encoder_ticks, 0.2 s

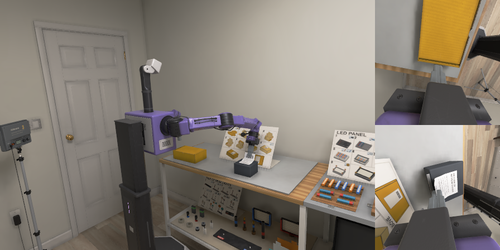R joints 99 48 61 57 -32 -118 131, 533 -450 122, -37 -3 -93, -93 -7 37, 0. L joints 84 58 94 118 -59 -100 6, 446 174 158, 1 -14 -99, -99 -10 0, 0. Torso joints 805. Base. Camera -786 -1271 655, 67 72 -20, 72 -69 -6
3170,2592,2738,2693,1686,700,3534,0,3001,2709,3120,3387,1377,908,2116,0,805,0,0,2048

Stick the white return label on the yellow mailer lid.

3228,2627,2719,2752,1712,659,3576,0,3001,2709,3120,3387,1377,908,2116,0,805,0,0,2048
